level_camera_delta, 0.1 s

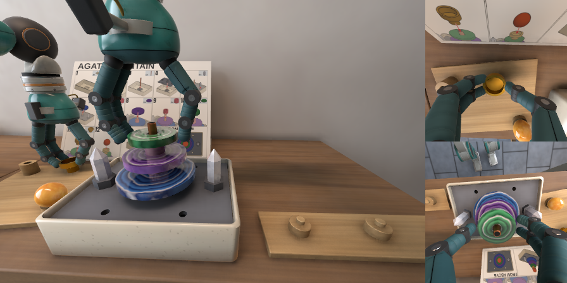R -84 66 221, 0 100 2, -100 0 6, 70, tips 0 -44 146, 12 43 146, -12 43 147. L -326 169 336, 0 100 0, 100 0 -4, 29, tips 0 22 144, 12 -24 146, -12 -24 146. Base. Head -9 21. Camera 210, 0 35 94, 100 0 0

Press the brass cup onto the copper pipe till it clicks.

R501478501500500500501t500500500i500500500m500500500 L502478499500500500485t500467483i500530487m500529488
